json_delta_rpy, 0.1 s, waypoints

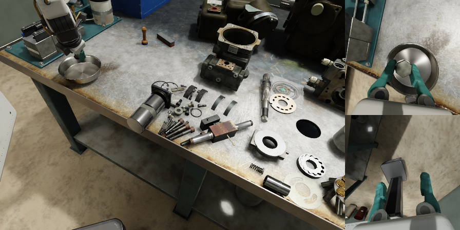R 398 -263 328, 0 0 -100, 0 -100 0, 72. L 195 597 91, -2 51 -86, 67 -64 -39, 25. Camera 324 -104 530, 21 61 -76, 96 -27 5

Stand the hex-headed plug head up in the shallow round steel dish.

{"right": {"position": {"x": 0.1, "y": -0.8, "z": -0.2}, "rotation": {"roll": 0.0, "pitch": -0.1, "yaw": 0.0}}, "left": {"position": {"x": -1.5, "y": 2.5, "z": -2.1}, "rotation": {"roll": -1.5, "pitch": -7.7, "yaw": 7.1}, "grip": 0.00}}
